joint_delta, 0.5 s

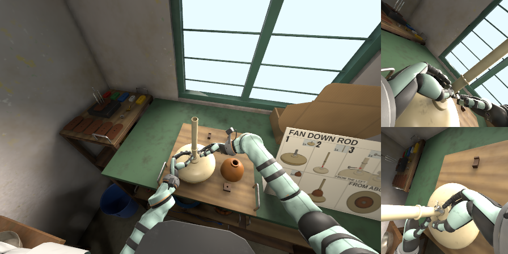R joints 32 20 -29 87 98 -80 87, 434 23 120, -49 85 -20, 68 23 -69, 24, tips 13 14 105, 13 65 105, 5 36 60. L joints -16 -2 -22 110 -41 -7 131, 417 70 123, 66 -75 0, -75 -65 9, 11, tips 13 -26 105, 18 -49 105, 4 -50 105. Torso joints 292. Base. Camera 113 13 640, 67 11 -74, 16 -99 -1

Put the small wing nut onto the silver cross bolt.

R430500525577442565445501t500499500i500501500m500501502 L500499500499500500500489t501490497i499506498m500504498 B500500500
